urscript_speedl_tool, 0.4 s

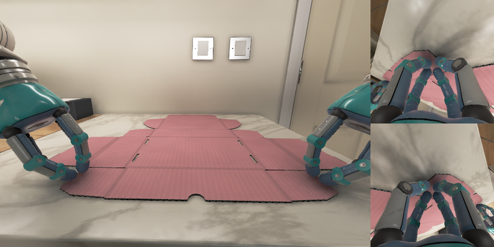R 195 125 199, -47 88 1, -88 -47 4, 11, tips 0 -14 124, 11 0 123, 0 10 123, -11 0 123. L -165 124 209, 48 88 -1, -88 48 3, 12, tips 0 15 124, 11 0 123, 0 -11 123, -11 0 123. Base. Head 6 15. Camera 144, 0 26 97, 100 0 0

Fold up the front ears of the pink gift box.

speedl(in_tool([-0.002, 0.015, -0.032, -0.62, -0.01, 0.00]), a=5) # right
rq_move(253) # right
set_thumb([0.000, 0.009, -0.002]) # right
set_index([0.000, 0.000, 0.000]) # right
set_middle([0.000, 0.000, 0.000]) # right
set_ring([0.000, 0.000, 0.000]) # right
speedl(in_tool([-0.001, -0.014, -0.032, 0.61, -0.02, 0.01]), a=5) # left
rq_move(249) # left
set_thumb([0.000, -0.008, -0.001]) # left
set_index([0.000, 0.000, 0.000]) # left
set_middle([0.000, 0.000, 0.000]) # left
set_ring([0.000, 0.000, 0.000]) # left
set_base([0.000, 0.000, 0.000])
set_head([0.00, 0.00])
